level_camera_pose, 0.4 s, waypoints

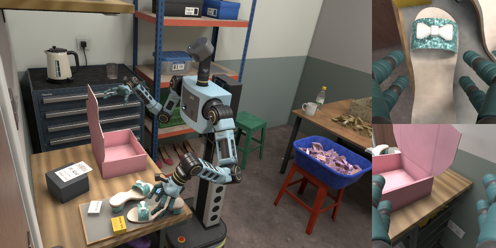R -354 609 1450, -27 15 -95, -96 -16 24, 112, tips 19 -66 131, 19 66 131, -19 66 131, -19 -66 131. L -47 762 784, -55 82 -15, -26 0 97, 68, tips 19 42 131, 19 -42 131, -19 -42 131, -19 42 131. Base. Camera 823, 4 45 89, 100 -9 0
R411652612473515405404484524112t500500500i500500500m500500500r500500500 L488690446445582485474500597068t500500500i500500500m500500500r500500500 B500500500

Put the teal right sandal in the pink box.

R411652612473514405404484524112 L488693446445582485475500597063t500495500i500505500m500505500r500495500
